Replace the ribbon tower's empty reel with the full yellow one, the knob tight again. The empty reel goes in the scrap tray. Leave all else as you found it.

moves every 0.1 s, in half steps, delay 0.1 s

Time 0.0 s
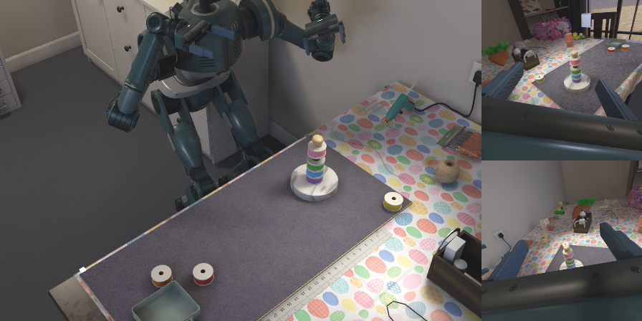C543 R483714601588507454454497411110e403770595 L563750656500510400407538504110e574808748

hold
B503499501
B512496503
B524492506
B536489509
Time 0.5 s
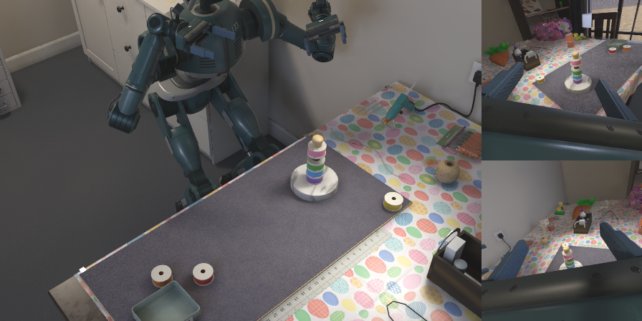C543 R485713598589507454455496411110e404770592 L565750653500509400407538503110e575808746

B546486511
B552484513
B557482514
B560481515
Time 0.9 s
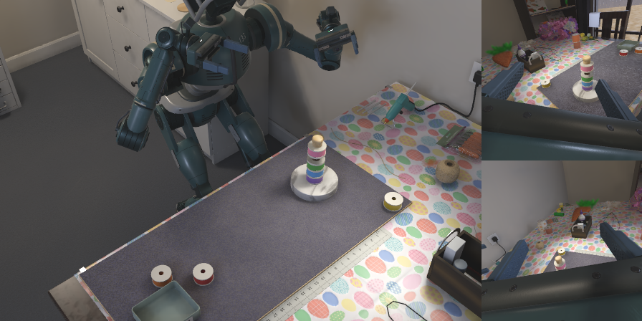C543 R495714578590507458458496409110e413770571 L573750636504510401407538500110e579808731

B559482515
B556483514
B551484513
B545486511
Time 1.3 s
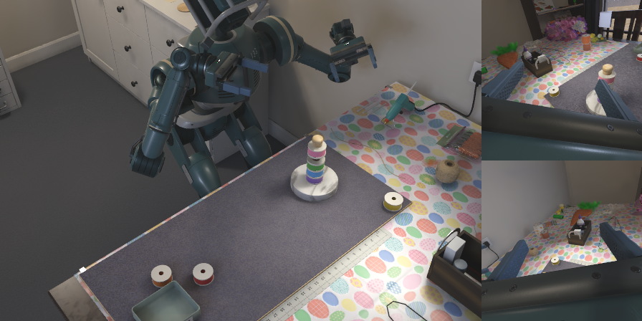C543 R509714554592507462462496408110e428770543 L584750615508510401407538496110e586808710

B535489509
B525492506
B513496503
hold
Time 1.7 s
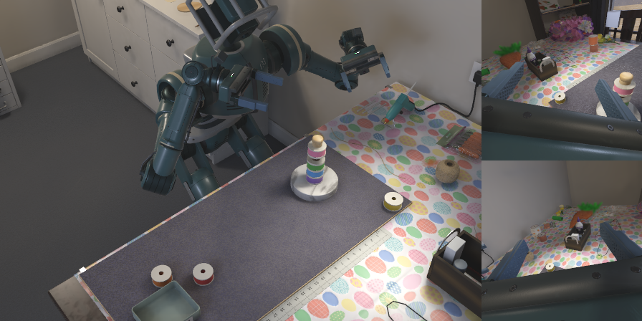C543 R517714540593507464464497407110e437770526 L591750603511510401408538494110e591808697

hold
hold
hold
hold
hold
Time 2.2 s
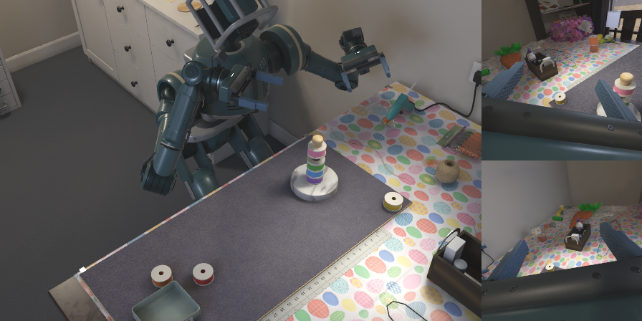C543 R517714541593507464464497407110e438770525 L591750604511510401408538494110e591808697

R502524501500498510466 L490506490505510491460
R504550501500494523500 L477510477512522479460
R506578502500488536500 L466514466516536467462
R505600504501482544500 L456516458518546458500
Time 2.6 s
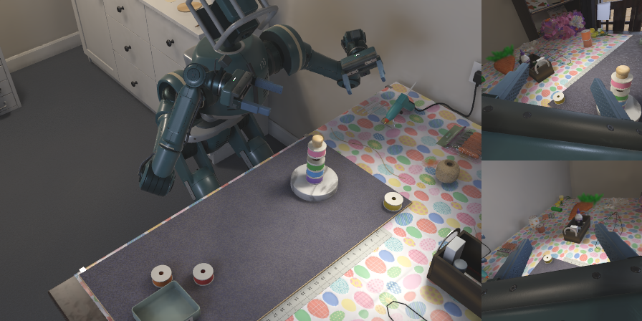C543 R518721541593518467468492406092e437770525 L587751600501515401412548507090e593806697

R504614505500478548500 L452516458516552449500e536458460
R501618508500474548500 L451516462513554447500e531466441
R499618512503468548500 L451516465512556446500e528468428
R496616515504464546500 L453514466509556446500
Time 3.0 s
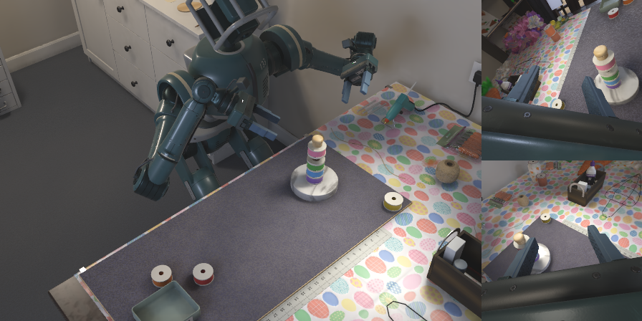C543 R519746543584551484490485402076e432775526 L576755591471532410447573543066e600797688

R495616516505460542500 L455514470507556445500
R492606517506458538500 L457516474507556445500
R491590515508460532500 L458516475505558445500
R492568514509466525500 L463516476503558447500
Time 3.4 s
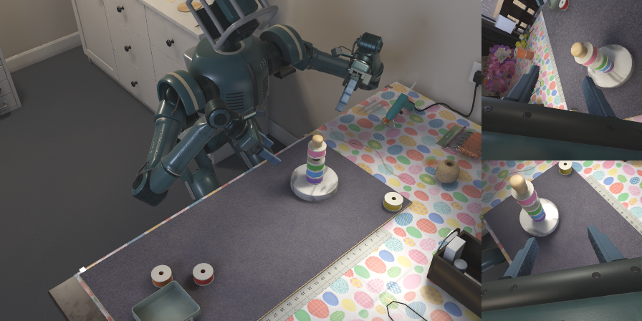C543 R517771546565575510524492403076e430782528 L566758584453553430504581558066e605789670

R494548511506476515500 L464518477506558446500
R495530506504486508500 L465518480506558446500
R498512503502494504500 L469518481508558448500e497430445
R499502502 L473518482509558449500e501404466
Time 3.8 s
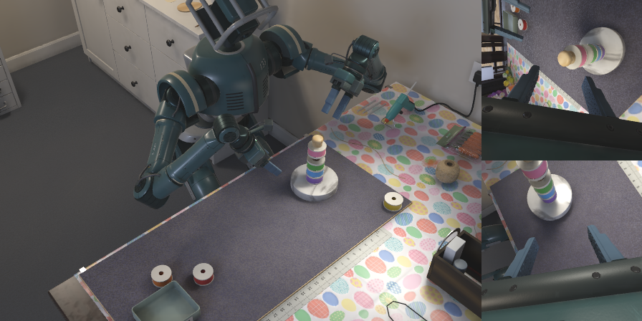C543 R516780548554581523540500408076e431786529 L557762579453576454560565546066e604779652

Re504504501 L476514482511558450500e495392468
R500500500500500500500 L479512481512558451500e484392465
L483510482515558451500e469390458
L485504483518554454500e458390460
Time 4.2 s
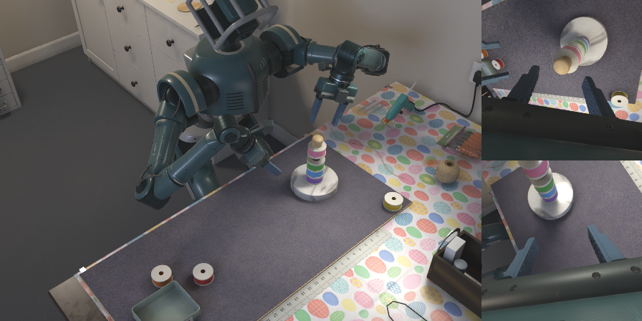C543 R516780548554581524541500409076e431787529 L552766575472594480594531515066e602757644

L488500486518544461500e454412462
L494496488516536469500e456436466
L496496492513524480500e466458476
L496496495507514488500e477472484
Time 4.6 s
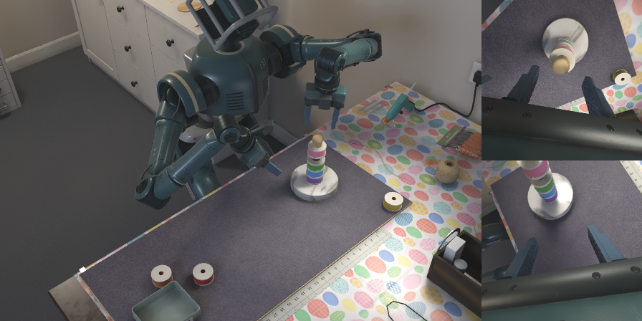C543 R516780548554581524540500409076e432787529 L550766572496600498599504486066e593737635

L500498497502506494500
R500500500
L500500500500500500500
hold
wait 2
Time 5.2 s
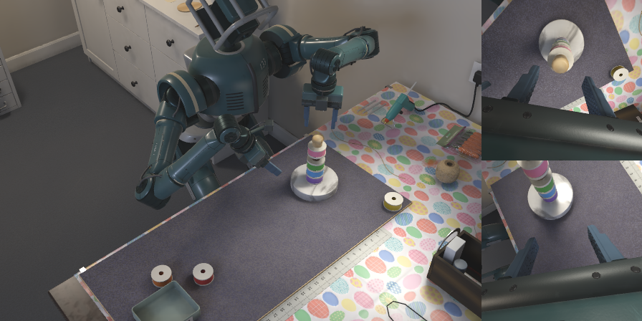C543 R516780548554581524540500409076e432787529 L550765572500600500598500481066e589734633

L498508499500500500488
L497520498
L497538498
L498552496
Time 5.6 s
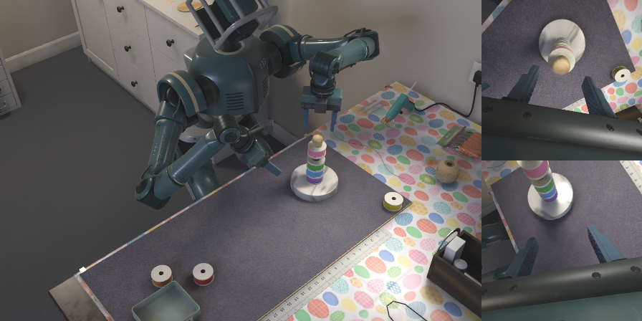C543 R516780548554581524540500409076e432787529 L549768571500600500598500481066e590735633

L500556497
L500554500
L500540500
L500524500500500500467
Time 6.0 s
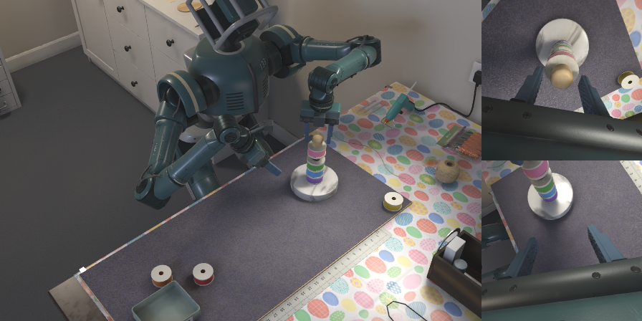C543 R516780548554581524540500409076e432787529 L549780571500600500598500481054e592741632

L500510500500504500500
L500502500500508500500
hold
hold
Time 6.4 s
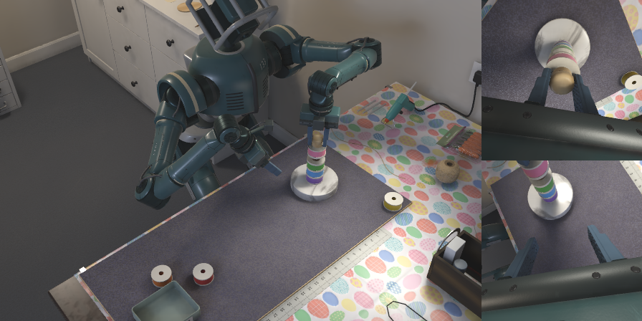C543 R516780548554581524540500409076e432787529 L549782571500600500598500478032e593743632

hold
L500500500500478500500e499490504
L500500500500452500500
L500500500500426500500
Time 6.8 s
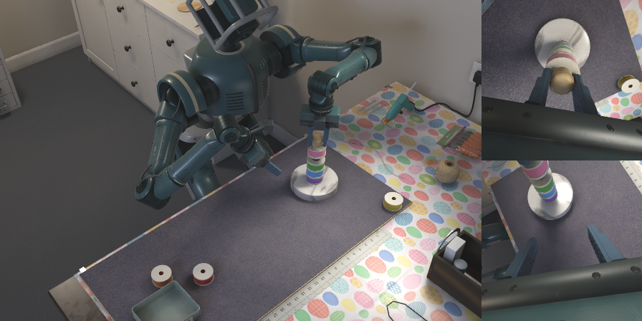C543 R516780548554581524540500409076e432787529 L549782571500600500599500490032e593742632

L500500500500406500500
L500500500502396501500
L500500500502396501500e497478508
L500500500500396500500
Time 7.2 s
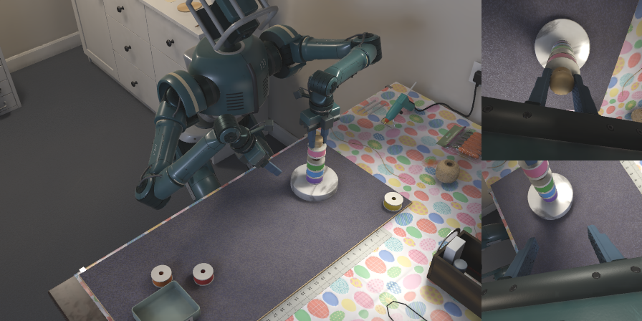C543 R516780548554581524540500409076e432787529 L549782571500600500582500557032e592739634

L498500499500394500500
L498498499502396501500
L498498499502394501500
L498498499502394501500e491474505
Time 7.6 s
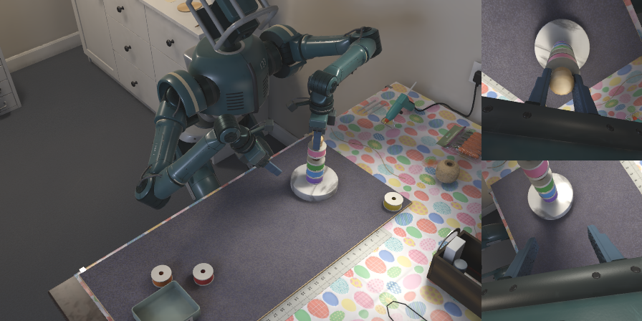C543 R516780548554581524540500409076e431787529 L549782571500600500516500599032e591735635

L498498499503396500500
L498498499503396500500
L498498499502394501500
L498498499502394501500
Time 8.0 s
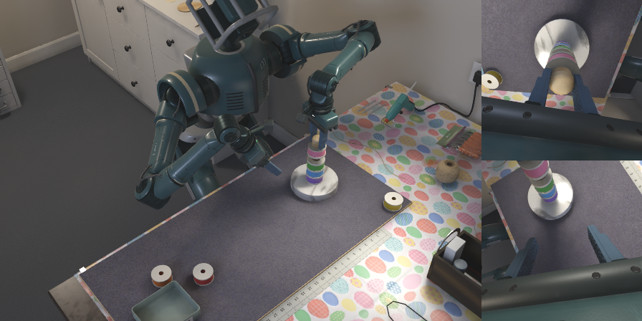C543 R516780548554581524540500409076e431787529 L549782571501600500440501580032e590729636

L498498499503396502500e486474505
L497498498503396502500
L497498498502396501500
L497498498500396503500
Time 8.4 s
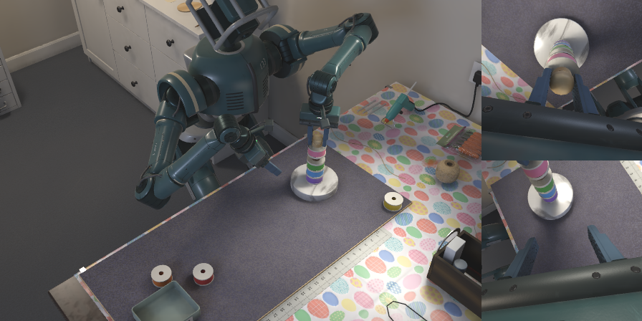C543 R516780548554581524540500409076e431787529 L549782571501600501401501513032e587724637

L497498498500396503500e481470508
L497498498500394503500
L497498498500394503500
L497498498502394501500
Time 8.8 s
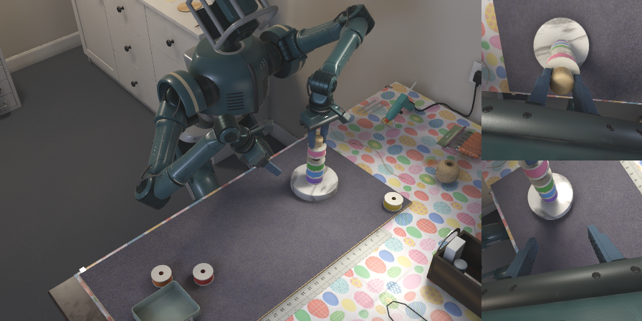C543 R516780548554581524540500409076e432787529 L549782571500600500422500438032e583718639

L497498498500396500500
L497498498500394500500
L497496498502396501500
L497496498502396501500e466468504
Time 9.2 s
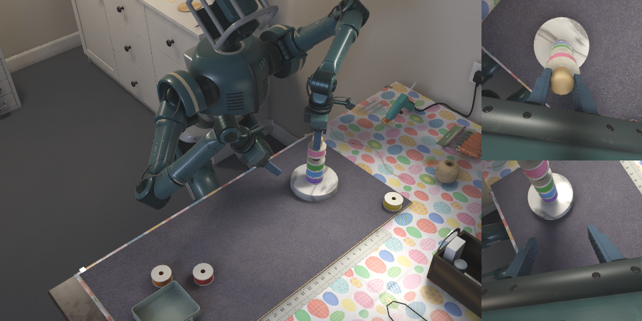C543 R516780548554581524540500409076e432787529 L549782571500600500491500400032e578712640

L497496498502400501500
L497496498502424501500
L497496498502452501510
L497496498502482501500
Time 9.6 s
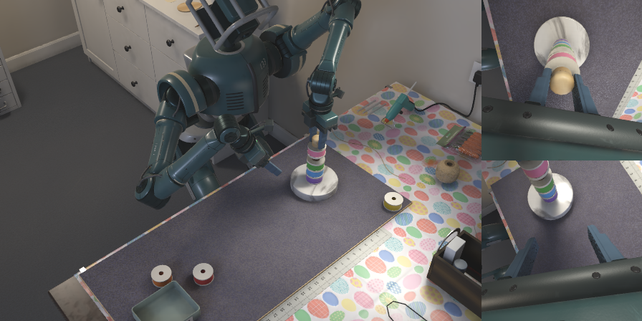C543 R516780548554581524540500409076e431787529 L549782571500600500554500416032e572706641

L498498499500514500500
L500502503500556500500
L500500503500588500500
L500500500500600500500
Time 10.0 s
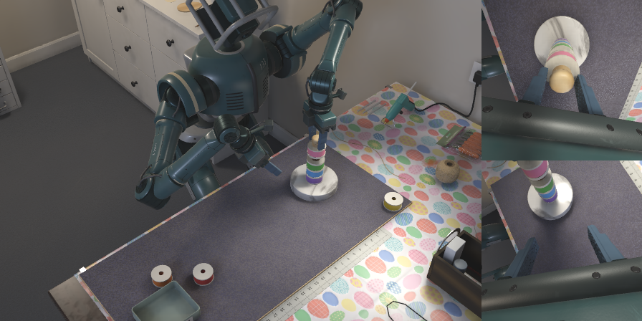C543 R516780548554581524540500409076e431787529 L549782571500600500532500405042e573707641

L501502498498604499500
L503502500498604499500e524524496
L502500501498604499500
L500500500497602500500
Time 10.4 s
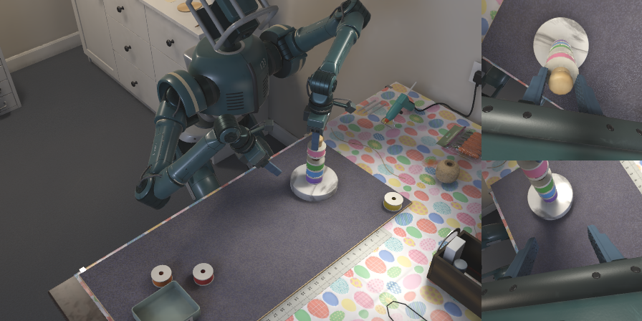C543 R516780548554581524540500409076e431787529 L549782571500600500455500411042e580714640

L500500500498604499500
L500500500498604499500
L500500500500604500500
L500502500500604500500e514524495
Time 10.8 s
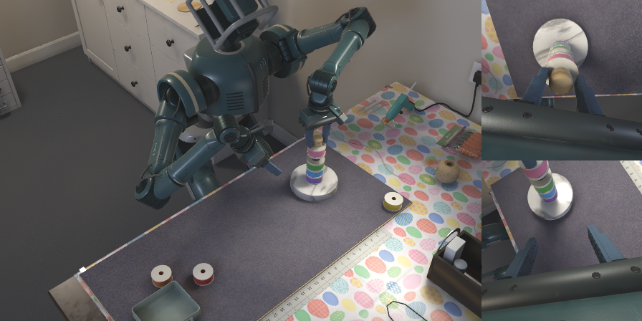C543 R516780548554581524540500409076e431787529 L549782571500600500405500469042e585720639

L500502500498604499500
L500500500498606499500
L500500500499602502500
L502500501500602500500e511520496
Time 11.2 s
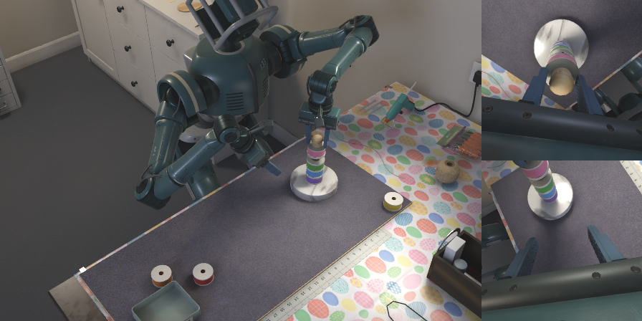C543 R516780548554581524540500409076e432787529 L549782571500600500412500547042e588726637

L502500501498604499500
L500500500498604499500
L500502500500604500500
L498500499500604500500e505518494
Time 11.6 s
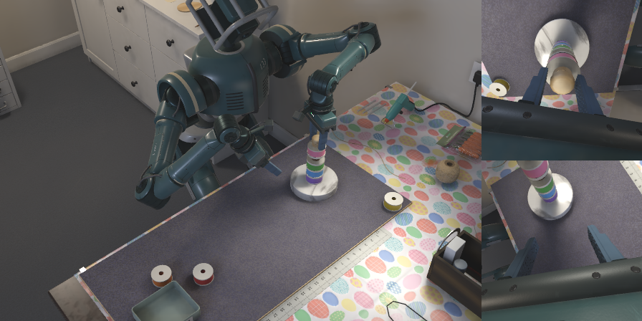C543 R516780548554581524540500409076e431787529 L549782571500600500471500596042e590731636

L500500500500604500500
L500500500500604500500
L500502500499604502500
L500500500499602502500e504512498
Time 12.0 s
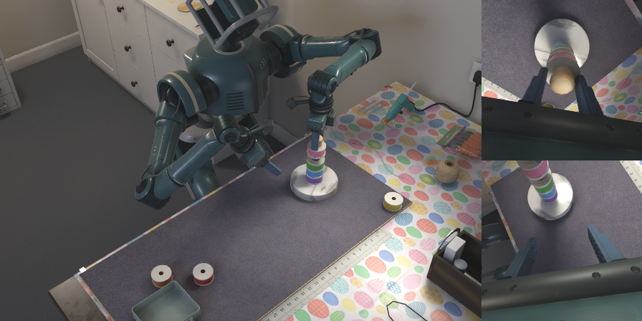C543 R516780548554581524540500409076e431787529 L549782571500600500548500588042e591736634

L500500500498604499500
L500500500498604499500
L500502500500606500500
L500500500500604500500
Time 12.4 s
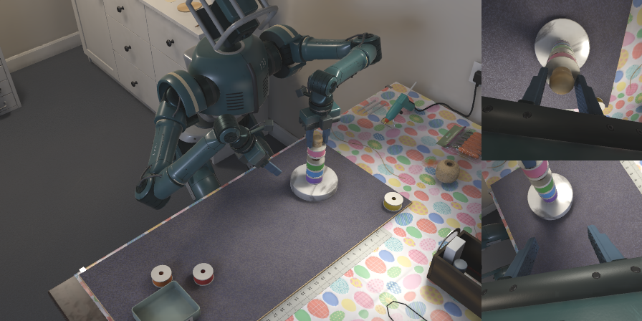C543 R516780548554581524540500409076e431787529 L549782571500600500596500527042e592739633

L500500500498598499500
L500500500498576499500
L500500500500552500500e500500500
L500500500500526500500
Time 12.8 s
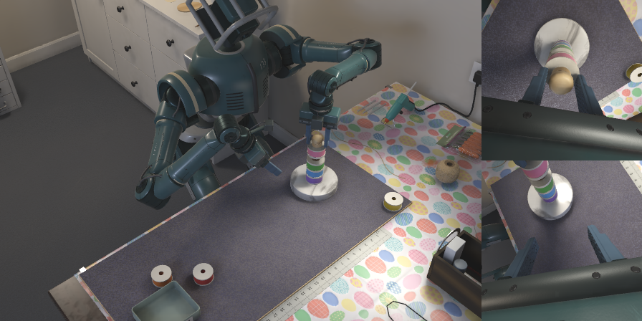C543 R516780548554581524540500409076e431787529 L549782571500600500593500464042e593743632

hold
hold
hold
L500500500500492500479
L500500500500476500500
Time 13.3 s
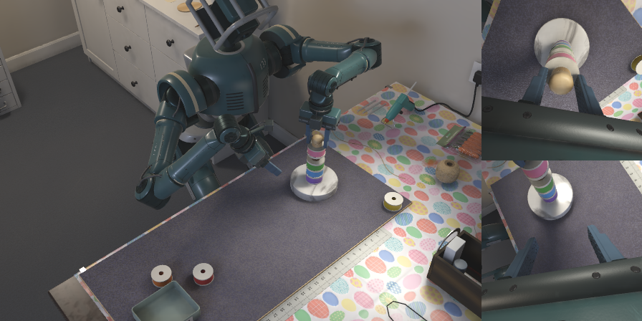C543 R516780548554581524540500409076e431787529 L549782571500600500590500457042e593743632

L500500500500444500500
L501500498502412501500
L501500498502398501500
L501500498500396500500
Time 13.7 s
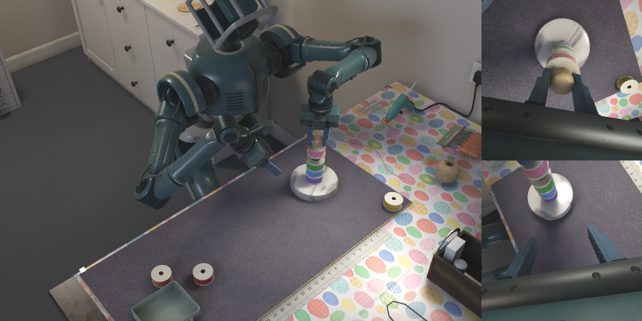C543 R516780548554581524540500409076e431787529 L549782571500600500600500496032e592741632

L501500498500396500500e497478508
L501500498500394500500
L501500498500396500500
L501500498502396501500
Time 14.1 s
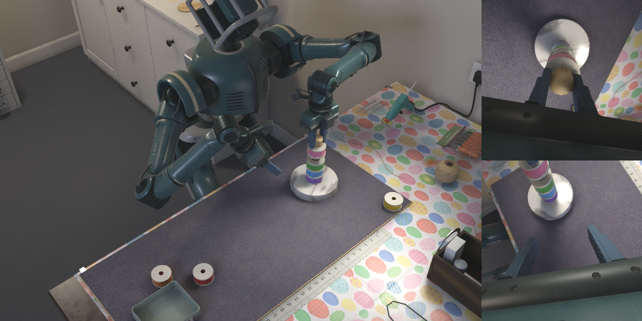C543 R516780548554581524540500409076e431787529 L549782571500600500573500568032e592737634

L501500498502396501500
L501500498501396498500e492474507
L501500498503396500500
L501498498503394500500
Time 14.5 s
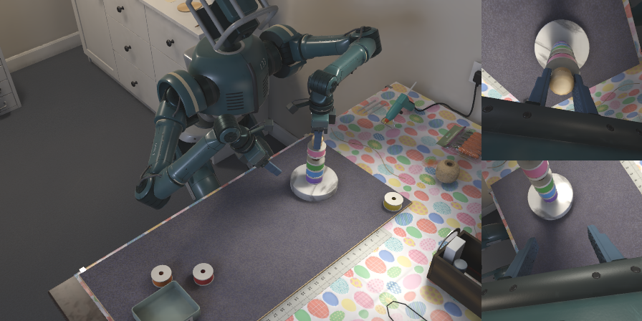C543 R516780548554581524540500409076e431787529 L549782571500600500503500600032e591733635

L500498500502396501500
L500498500502396501500e488474506
L498498499502396501500
L500498497502396501500
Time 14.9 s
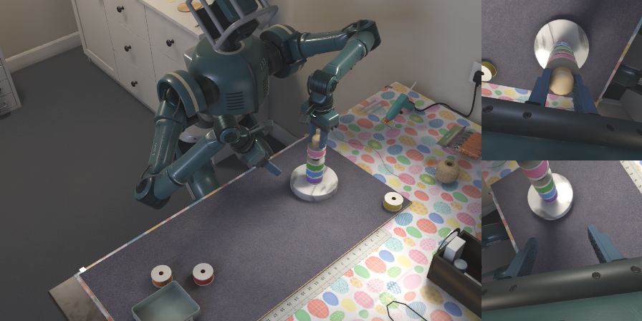C543 R516780548554581524540500409076e431787529 L549782571500600499430501572032e589728637

L500498497502394501500
L498498499502396501500
L498498499500398503500e484472508
L498498499500396503500
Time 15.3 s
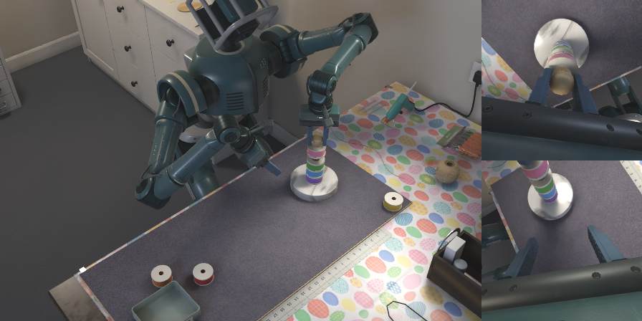C543 R516780548554581524540500409076e432787529 L549782571501600500400501500032e586723638

L500498497500396503500
L500498497500396503500
L500498497500396503500
L498498499500394500500e475468506
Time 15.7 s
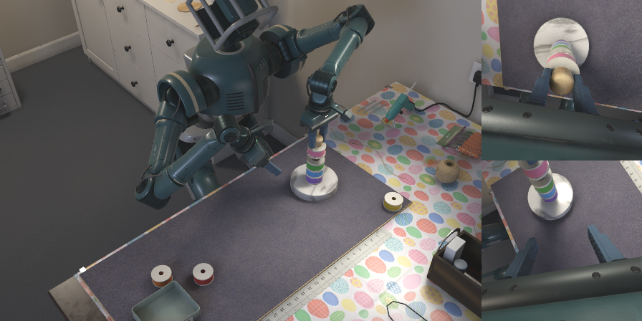C543 R516780548554581524540500409076e432787529 L549782571500600500429500429032e583717639

L498498499500396500500
L497498498502398501500
L497496498502396501500
L498496499502400501500e464468505
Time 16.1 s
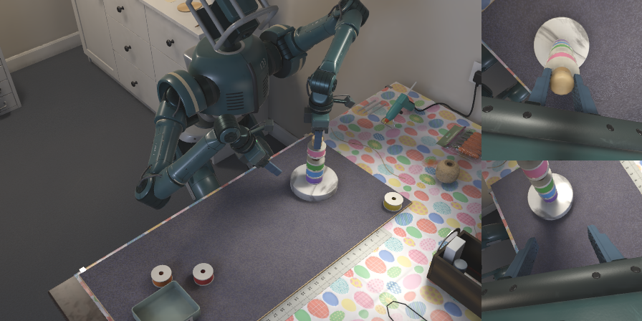C543 R516780548554581524540500409076e431787529 L549782571500600500501500400032e577711640

L498498499502422501500
L498496499502450501510
L498496499502484501500
L498498499500516500500
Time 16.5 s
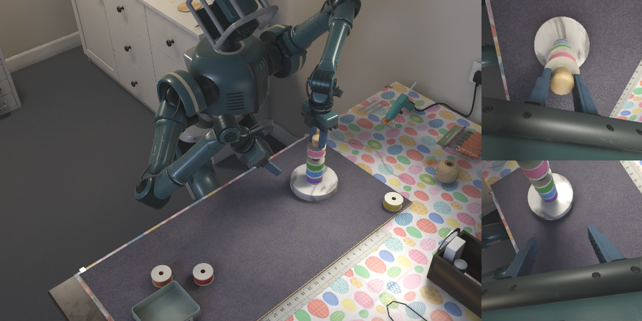C543 R516780548554581524540500409076e431787529 L549782571500600499557500418034e571706641

L499502502500556500500
L502502501500590500500
L502502501498604499500
L500500500498606499500
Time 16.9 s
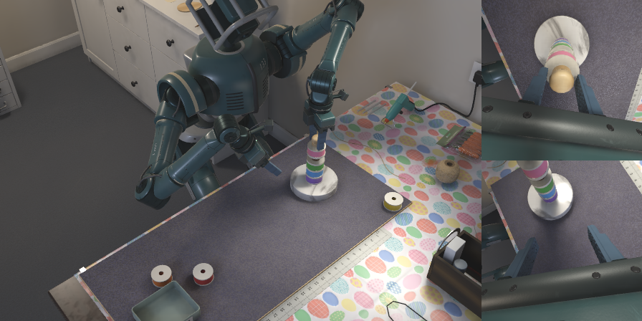C543 R516780548554581524540500409076e431787529 L549782571500600500522500402042e575709641

L500500500498606499500
L500502500498608499500
L502502501498608499500e519524495
L502500501498608499500
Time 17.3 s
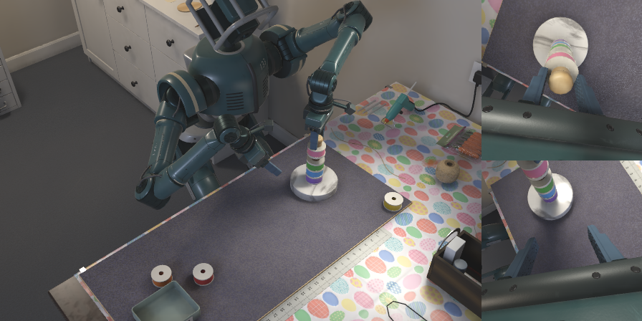C543 R516780548554581524540500409076e431787529 L549782571500600500445500417042e582716639

L500500500498606499500
L500500500500604500500
L500500500500606500500
L500500500498606499500
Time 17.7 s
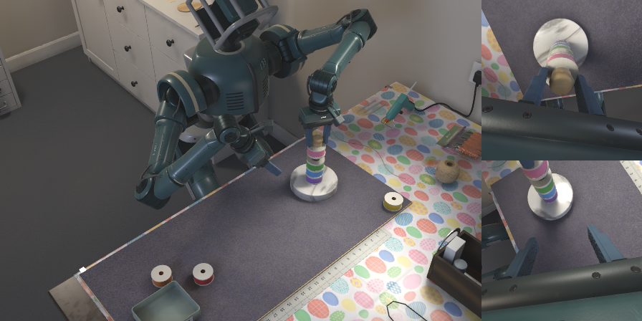C543 R516780548554581524540500409076e431787529 L549782571500600500401500483042e586722638

L500502500498606499500e511520496
L500502500500606500500
L500500500499606502500
L503500500497602500500
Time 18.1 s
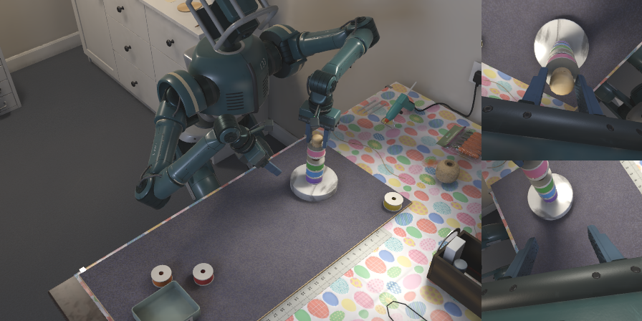C543 R516780548554581524540500409076e431787529 L549782571500600500420500560042e588727636

L502500501498580499500
L500500500500552500479
L498500499500518500500
L500500500500484500500e496490502
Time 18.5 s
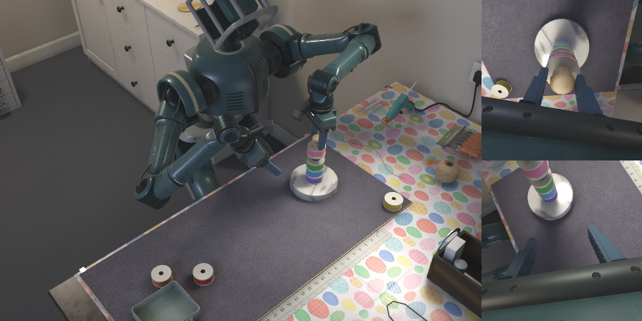C543 R516780548554581524540500409076e431787529 L549782571500600500468500595036e591732636

L501500498500444500500
L500500497501410498500
L500500497502394501500
L500500497502392501500e487472507
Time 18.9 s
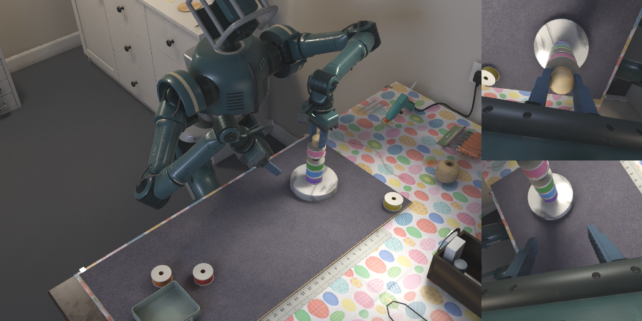C543 R516780548554581524540500409076e431787529 L549782571500600500436500577032e589729636

L500500497502390501500
L500500497502390501500
L500500497502392501500
L500500497502392501500
